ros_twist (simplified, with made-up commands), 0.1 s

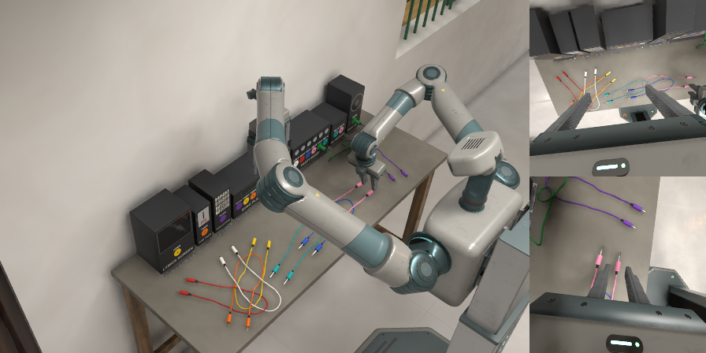R 480 -200 66, 0 -35 -94, -100 0 0, 35. L 627 200 356, 0 0 -100, 0 -100 0, 128. Base. Camera -281 1228 1580, 48 -54 -69, -73 -68 2

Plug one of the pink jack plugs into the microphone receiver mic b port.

right_twist: {linear: {x: 0.000, y: 0.000, z: 0.000}, angular: {x: 0.00, y: 0.00, z: 0.00}}
right_gripper: {position: 0.035}
left_twist: {linear: {x: 0.000, y: 0.000, z: 0.000}, angular: {x: 0.00, y: 0.00, z: 0.00}}
left_gripper: {position: 0.128}
cmd_vel: {linear: {x: 0.000, y: 0.000}, angular: {z: 0.00}}
